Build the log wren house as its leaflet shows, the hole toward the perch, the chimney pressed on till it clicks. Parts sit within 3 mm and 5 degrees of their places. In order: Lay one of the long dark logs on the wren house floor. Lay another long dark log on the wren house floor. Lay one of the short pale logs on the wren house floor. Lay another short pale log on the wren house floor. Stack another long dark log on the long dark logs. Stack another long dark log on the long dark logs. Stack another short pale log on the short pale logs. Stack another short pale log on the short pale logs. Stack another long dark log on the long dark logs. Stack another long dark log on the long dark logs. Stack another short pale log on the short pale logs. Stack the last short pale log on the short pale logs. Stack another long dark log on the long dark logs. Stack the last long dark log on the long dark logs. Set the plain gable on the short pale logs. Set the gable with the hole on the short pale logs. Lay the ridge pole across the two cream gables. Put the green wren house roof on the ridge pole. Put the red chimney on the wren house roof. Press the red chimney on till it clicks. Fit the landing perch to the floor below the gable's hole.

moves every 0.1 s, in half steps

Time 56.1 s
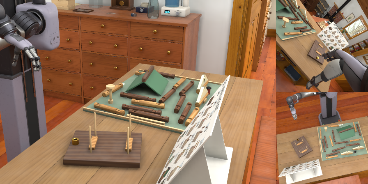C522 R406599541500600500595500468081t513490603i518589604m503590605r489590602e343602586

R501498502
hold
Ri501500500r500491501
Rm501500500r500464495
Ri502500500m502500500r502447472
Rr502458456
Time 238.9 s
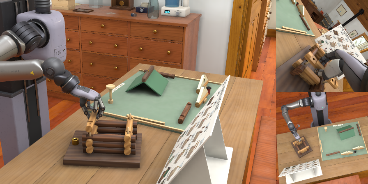C522 R466631513513599498599486495016t512524604i520552605m505553605r491536547e364598525

R500522503
R497532503
R498532501498500501500
R498530501
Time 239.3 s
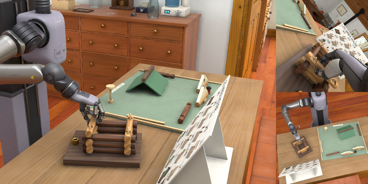C522 R466637513513599498599487495016t512524604i520552605m505553605r491536547e364599526

R500524503
hold
R500506503
hold
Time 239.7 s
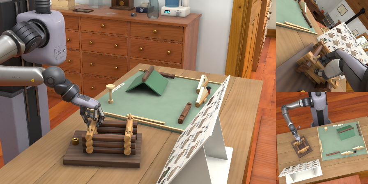C522 R466639513513599498599487495016t512524604i520552605m505553605r491536547e364599526

hold
Rt501509498i500496499m500496499
Rt500503500i500498500m500499500
Rt500499500i500501500m500501500
Rt500498500i500502500m500502500
Rt500497500i500503500m500503500
Rt500496500i500504500m500503500
Rt500498500m500504500r500499502
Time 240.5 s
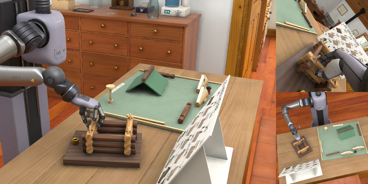C522 R466639513513599498599487495023t512521604i520556606m505556606r491536547e364599526

Ri500503500r500499504
Rr500499504
Rr500499505
R501496502m500500499r500499505
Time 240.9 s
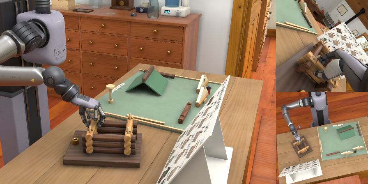C522 R466639513513599498599487495027t512520604i520559606m505559606r491534551e364599526

R501482502
R503462503
R509430508501502502500r500500501
R522408518
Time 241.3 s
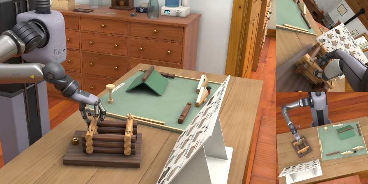C522 R466634513513599498599487494027t512520604i520559606m505559605r491534555e364598525

R558412543500506503500
R594434567501508504500
R621462587499510506500
R633484595502510506500
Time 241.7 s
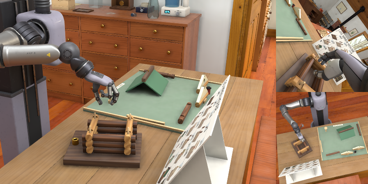C522 R479621522510599498599490490027t512520604i520559606m505559605r491534555e377581521

R637496600501510504500t501499500e659378511
R637500600501512504500
R638500602503510503500
R638500602503510503500
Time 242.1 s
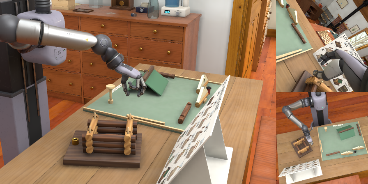C522 R501621538506600498598493484028t513519604i520559606m505559605r491534555e405562525

R639500603503510503500e658470572
R636500603503512503500e651490583
R638500602503512503500e643508592
R637502600501510502500e636522603
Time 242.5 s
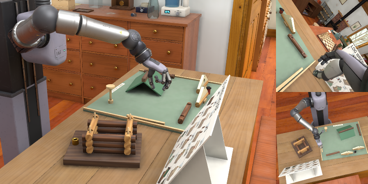C522 R525621555504600499597496477028t513519604i520559606m505559605r491534555e431558538

R634512597500510503500e630542614
R627530592500510503500
R603562578503510503500
R575592557503510503500
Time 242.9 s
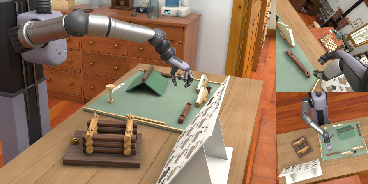C522 R546626571501600499596499472028t513519604i520559606m505559605r491534555e451567558

R542604533501508502500
R520598512500506500500
R504576502500504500500
R500552500
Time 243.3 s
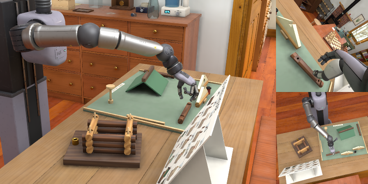C522 R551642575499600500595501468028t513519604i520559606m505559605r491534555e458579567

R500530500
R498512501
hold
hold
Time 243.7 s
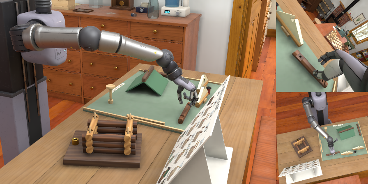C522 R551646575499600500595501468028t513519604i520559606m505559605r491534555e458581567

hold
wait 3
R497498500
hold
hold
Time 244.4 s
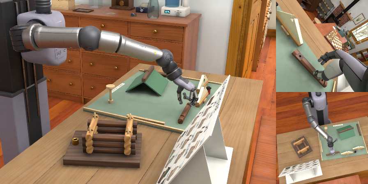C522 R551646575499600500595501468028t513519604i520559606m505559605r491534555e458581567

hold
R497512503
R495526504499502498500e503520497
R495542504e504528502
R497546503
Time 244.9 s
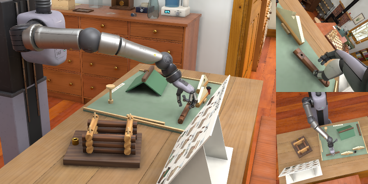C522 R551650575500600500594500467028t513519604i520559606m505559605r491534555e458583567

R500544503
R500536503
R498522501
hold
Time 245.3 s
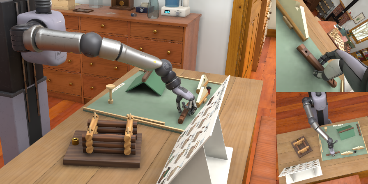C522 R551657575500600500594500467028t513519604i520559606m505559605r491534555e459587569

hold
hold
Rt500504500i500495500m500497500
Rt500505500i500494500m500496500
Ri500494499m500496500
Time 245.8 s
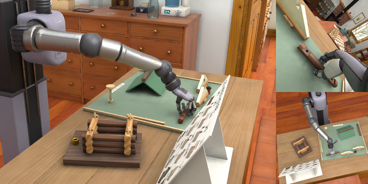C522 R551657575500600500594500467022t513522604i520556606m505557605r491534555e459587569

Rt500504500i500494499m500496500
Rt500499500i500498500m500496500
Ri499500500m500496500
Rt500503500i499499500m501500500
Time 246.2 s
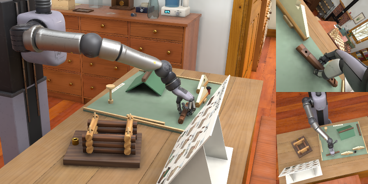C522 R551657575500600500594500467019t513522605i520553605m505553605r491534555e459587569

Rt501509498i499497499m500499499r500500499
Rt501513497i499495499m500497499r500500497
Rt501512497i499494498m500495498
R498496501i499493498r500500498
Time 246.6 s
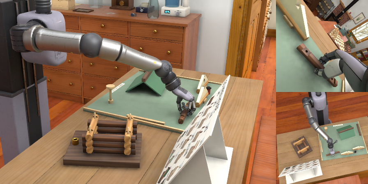C522 R551657575500600500594500467016t513525604i520553606m505553605r491534553e459587569

R498480501t501511497m500494498r500500498
R498458501500502500500r500500498
R498422501500512500500r500500498
R497392500500522500500
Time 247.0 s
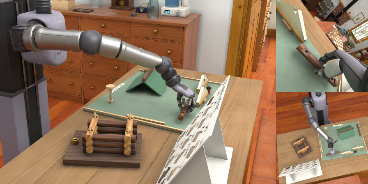C522 R551652575500600500594500465016t513524604i520552605m506553605r491534551e459583568

R491362492500534500500r500501498e490420498
R478352479500542500500e481414490
R451368450500546500500
R424400420500548500500r500501498
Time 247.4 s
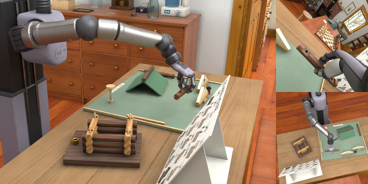C522 R548629572500600500584500446016t513524604i520552605m506553605r491535549e456569566

R401440395500548500500
R389472381500548500500e425436419
R384492375500548500500e423452419
R383498374500548503500e421466423
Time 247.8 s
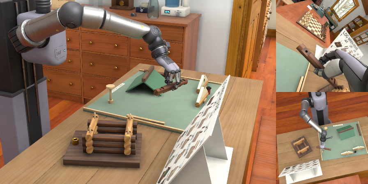C522 R531621553501600500565499424016t513524604i520552605m506553605r491536547e444557553

R384500375501548502500e420472431
R383500376501548502500e419478437
R383500376500548500500e418484441
R383500376498548501500e419492445
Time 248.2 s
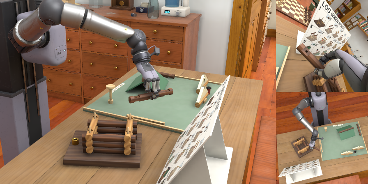C522 R512621531501600500542500409016t513524604i520552605m506553605r491536547e430552541

R384500375498548501500e420498450
R386500377498548501500e421504454
R391500383500546500500e426508460
R397504391500544503500e435514465
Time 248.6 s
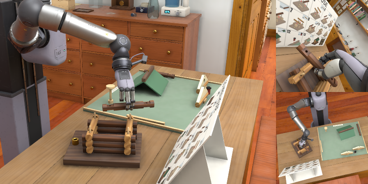C522 R493622509501600500515500401016t513524604i520552605m506553605r491536547e416552533

R415516409500536503500
R437528433498528501500
R463536461500518500500
R482536484
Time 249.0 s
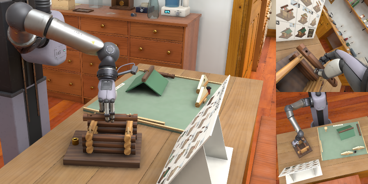C522 R481626496500600500497500400016t513524604i520552605m506553605r491536547e410555529

R495524497
R498512501498500501500
hold
hold
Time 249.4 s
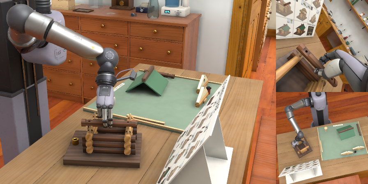C522 R480629495500600500495500400016t513524604i520552605m506553605r491536547e411556529

hold
hold
hold
R501498504
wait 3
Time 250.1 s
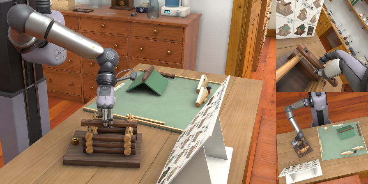C522 R480629495500600500496500400016t513524604i520552605m506553605r491536547e411556529

hold
R501498502500502500500
R500500500500504500500i500494498m499494497r500501500
R500502500
R501504502500504500500
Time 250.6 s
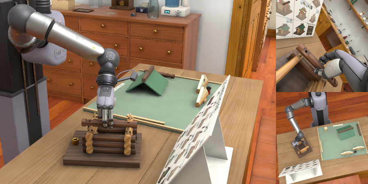C522 R480630495500600500494500400016t513524604i521552605m505553605r491536547e411556529

R501506502
R500506503
R500508503
R498508501
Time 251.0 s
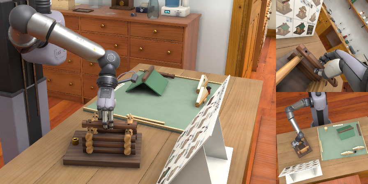C522 R480631495500600500493500400016t513524604i521552605m505552605r491537547e412557529

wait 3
R500498503
hold
hold
R500510503499500498500
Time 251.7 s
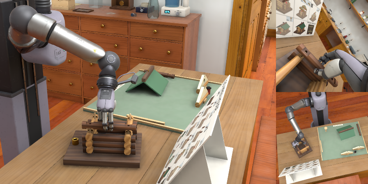C522 R480632495500600500493500400016t513524604i521552605m505552605r491537547e413557529

R498520504
R498526504499500496500
R498524504
R497516503
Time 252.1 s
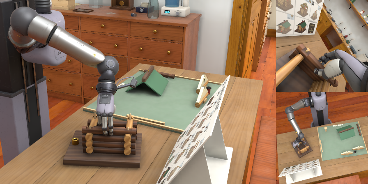C522 R480636495502600500493500400016t513524604i521552605m505553605r491537547e413558528

hold
R500500503
hold
Rt502512497
hold
Rt501506499i499497499m500497499
Rt499500500i500499500m500499500
Rt500499500i500501500m500501500
Rt500497500i500503500m500503500
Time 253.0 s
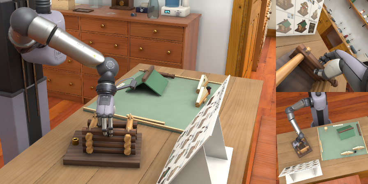C522 R480637495502600500493500400019t513522605i521553605m505554605r491537547e413559528

Rt500496500i500504500m500504500
Ri500504500m500504500
Ri500504500r500499503
Rr500498505
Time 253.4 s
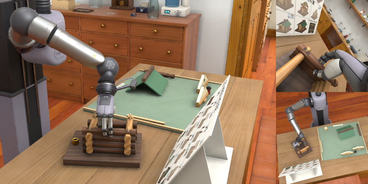C522 R480637495502600500493500400027t513519605i521558605m505558605r491536549e413559528

Rm500501500r500498506
Rr500499505
R500486503i499500500
R500466503r500500502e489494499
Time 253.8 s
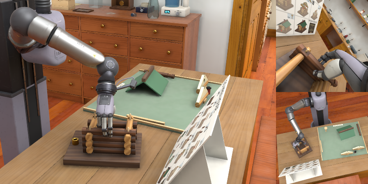C522 R480636495502600500493500400028t513519605i520559605m505559605r491534554e413559528

R491438495503504500500t500501500e473486499
R475412482510510500500e458484496
R450410464517518499500e440488490
R423430444522522498500e426504483
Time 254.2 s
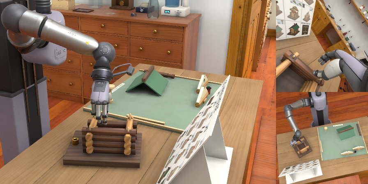C522 R475623492503600506486506401027t513520605i520559605m505559605r491534555e407556528

R408458436523522497500
R412482437522520498500
R435492455514514499500
R464498475
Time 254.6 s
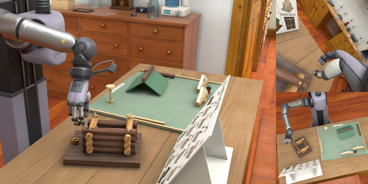C522 R462619482505598517476518405027t513520605i520559605m505559605r491534555e395559525

R486498493503504500500
hold
hold
hold
B500501500
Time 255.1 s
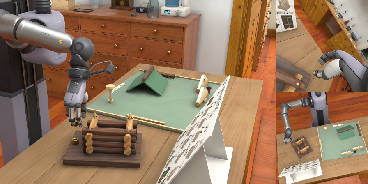C522 R461619481505598518475518405027t513520605i520559605m505559605r491534555e394560524

B500505500
B500510500
B500515500
R501496504 B500520500
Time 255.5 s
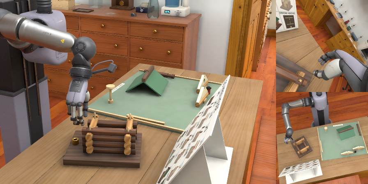C522 R462619485505598518475518405027t513520605i520559605m505559605r491534555e396559528

B500525499
B500530499
B500535500
B500540500
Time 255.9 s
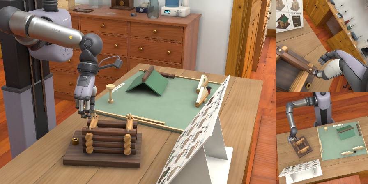C522 R467619496505598518475518405027t513520605i520559605m505559605r491534555e400559539

B500544499
B500548499
B500552499
B500555499
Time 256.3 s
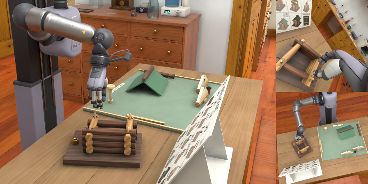C522 R474619515505598518475518405027t513520605i520559605m505559605r491534555e407559558

B500559499
B500562499
B500565499
B500567499
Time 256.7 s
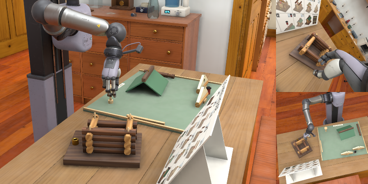C522 R483619539505598517474518405027t513520605i520559605m505559605r491534555e417559583

B500570499
B500572499
B500573499
B500574499
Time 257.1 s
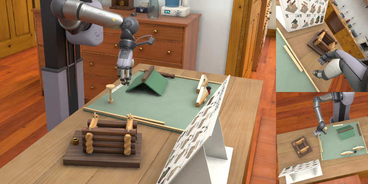C522 R494619567505598517474518405027t513520605i520559605m505559605r491534555e428559611

B500575499
B500576499
B500576499
B500575499
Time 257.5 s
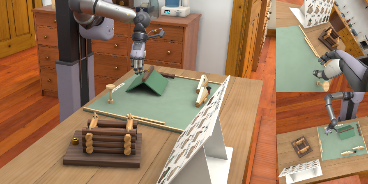C522 R506619597506598517474518405027t513520605i520559605m505559605r491534555e440559641

B500575499
B500574499
B500573499
B500571499
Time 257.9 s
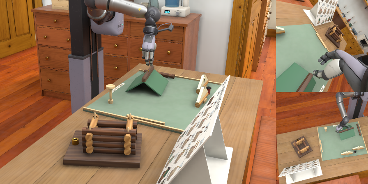C522 R518619627506598517473518405027t513520605i520559605m505559605r491534555e452560671

B500569499
B500567499
B500564499
B500561499
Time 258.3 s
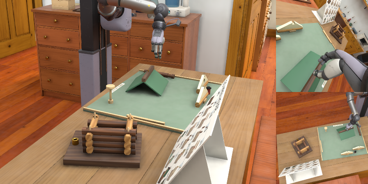C522 R529619653506598517473518405027t513520605i520559605m505559605r491534555e463560698

B500558499
B500554499
B500550499
B500547500
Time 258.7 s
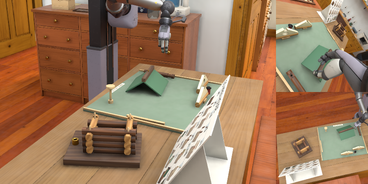C522 R537619675506598517473518406027t513520605i520559605m505559605r491534555e472560720

B500543500
B500538499
B500533499
B500529500
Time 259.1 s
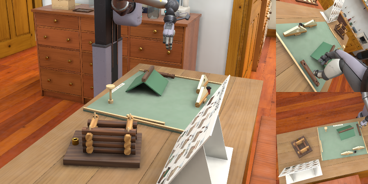C522 R544619690506598517473518406027t513520605i520559605m505559605r491534555e478560735

B500524500
B500519500
B500513500
B500508500
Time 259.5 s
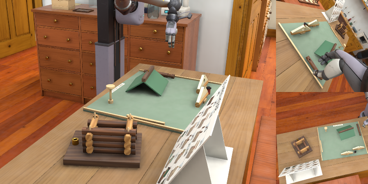C522 R547619698506598517473518406027t513520605i520559605m505559605r491534555e481560743

hold
hold
hold
R477500491504504499500
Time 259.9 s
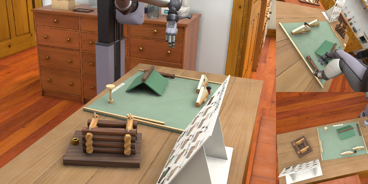C522 R547619699506598517473518406027t513520605i520559605m505559605r491534555e482560744

R454504478509508498500
R427522464515512496500
R416546458516514494500
R425574463518516493500
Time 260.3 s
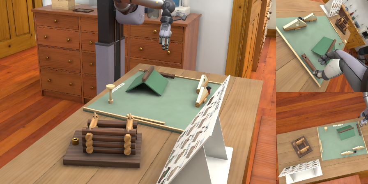C522 R537623694509597524468525409027t513520605i520559605m505559605r491534555e475564742

R447592474518516493500
R470594486515514496500
R485586494510510497500e508532491
R494568499506506498500
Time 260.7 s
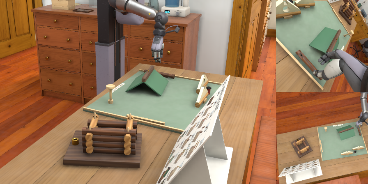C522 R531638690514594532461535415027t513520605i520559605m505559605r491534555e473571740

R498550501
hold
R501510502
hold
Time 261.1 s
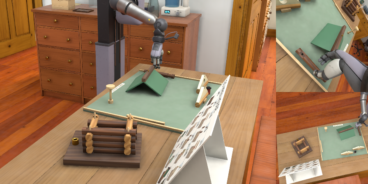C522 R530644690515593533461536415027t513520605i520559605m505559605r491534555e474573740

R500500503
hold
hold
R500512503
R500526503
